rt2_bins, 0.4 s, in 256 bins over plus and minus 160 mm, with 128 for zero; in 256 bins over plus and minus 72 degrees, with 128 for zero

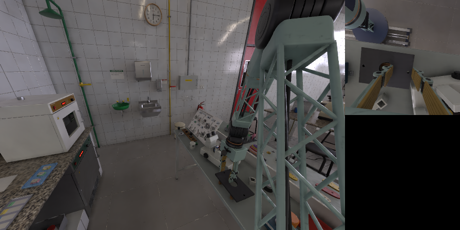R 487 -339 72, 1 0 -100, 100 0 1, 66. Base. Camera 68 180 713, 88 -30 -37, -32 -95 0

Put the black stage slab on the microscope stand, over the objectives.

0 150 130 184 126 124 116 181 128 128 128
